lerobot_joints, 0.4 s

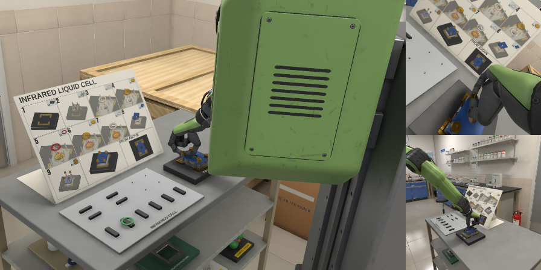R joints -51 69 62 14 87, 199 -660 46, -1 1 -100, 92 -39 -1, 3, tips 17 34 107, 19 58 108, 7 45 69, -10 41 62. Torso joints 869. Base. Camera 135 488 658, 1 -91 -42, -100 -4 7
{"j1.pos": -50.6, "j2.pos": 68.7, "j3.pos": 61.8, "j4.pos": 14.2, "j5.pos": 87.3, "grip.pos": 3, "thumb_x.pos": 16.5, "thumb_y.pos": 33.8, "thumb_z.pos": 106.8, "index_x.pos": 19.3, "index_y.pos": 58.3, "index_z.pos": 108.5, "middle_x.pos": 6.7, "middle_y.pos": 45.1, "middle_z.pos": 69.4, "ring_x.pos": -9.9, "ring_y.pos": 41.1, "ring_z.pos": 61.6, "t1.pos": 869.5, "forward.pos": 0.0, "left.pos": 0.0, "turn_left.pos": 0.0}

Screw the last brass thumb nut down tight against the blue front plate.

{"j1.pos": -50.7, "j2.pos": 68.7, "j3.pos": 61.9, "j4.pos": 14.1, "j5.pos": 87.3, "grip.pos": 9, "thumb_x.pos": 17.1, "thumb_y.pos": 30.5, "thumb_z.pos": 105.8, "index_x.pos": 19.0, "index_y.pos": 62.9, "index_z.pos": 107.4, "middle_x.pos": 6.7, "middle_y.pos": 45.1, "middle_z.pos": 69.5, "ring_x.pos": -9.9, "ring_y.pos": 41.5, "ring_z.pos": 61.3, "t1.pos": 869.4, "forward.pos": -0.1, "left.pos": 0.0, "turn_left.pos": 0.0}
